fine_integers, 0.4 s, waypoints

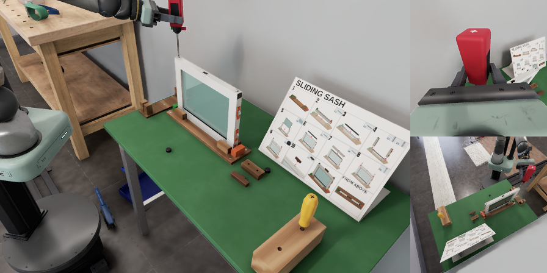R 560 315 393, 88 39 -26, 41 -91 1, 51. Base. Camera 834 -702 742, -14 76 -63, 98 18 0
56030,31510,39341,-22586,-4876,-17362,5121,0,0,0

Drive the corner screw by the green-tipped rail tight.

56057,31631,38473,-22708,-4885,-17177,4124,-8,-3,-1
